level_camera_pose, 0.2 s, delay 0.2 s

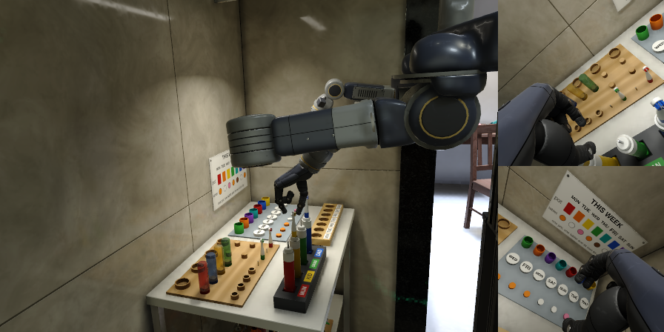R 185 241 1281, 0 100 0, -93 0 37, 50, tips 15 15 124, 23 79 125, 7 79 125, -10 40 66, -21 39 60. L 95 340 912, 0 100 -1, 93 0 -37, 12, tips 15 -28 124, 16 -66 125, 7 -43 75, -10 -40 66, -21 -39 59. Base. Camera 545, -1 23 97, 100 6 0
R546560570500600500407500537050t500500500i500500500m500500500r500500500l500500500 L524585478500600499593500463012t500500500i500500500m500500500r500500500l500500500 B500500500

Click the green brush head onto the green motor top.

Rr500500499l499501499 L509603496500600500593500464013
